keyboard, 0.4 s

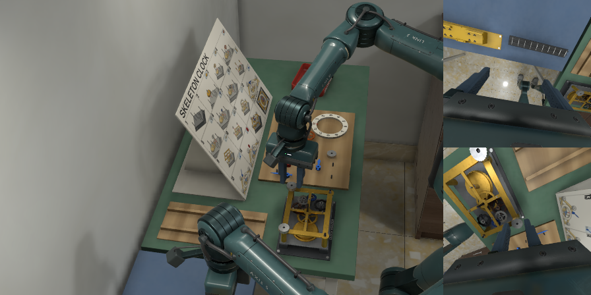R 98 1050 1010, 0 100 0, -91 0 41, 30. L -51 967 634, 0 100 0, 22 0 97, 110. Base. Camera 1139, -4 68 73, 100 7 0

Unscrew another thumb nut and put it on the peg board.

R> d1 f15
